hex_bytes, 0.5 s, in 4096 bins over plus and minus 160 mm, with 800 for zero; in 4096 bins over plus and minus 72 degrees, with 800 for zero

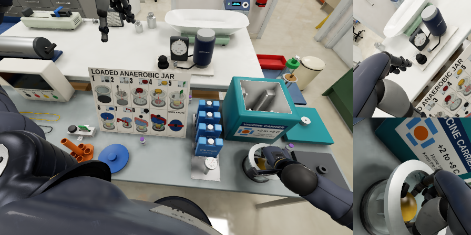R 351 593 189, 24 97 -3, 10 0 100, 34, tips 15 12 124, 15 77 125, 6 45 64, -10 43 56, -22 42 51. L -159 197 438, 0 100 0, -42 0 -91, 96, tips 15 12 123, 21 -106 124, 4 -106 125, -13 -107 122, -28 -104 102. Base. Camera 651, 0 82 57, 100 0 0

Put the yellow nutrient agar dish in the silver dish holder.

8117FF8368008008009DC7F87778057F487D80C800800800800800800800800800800800800800800800000800800800800800800800800800800800800800800800800800800
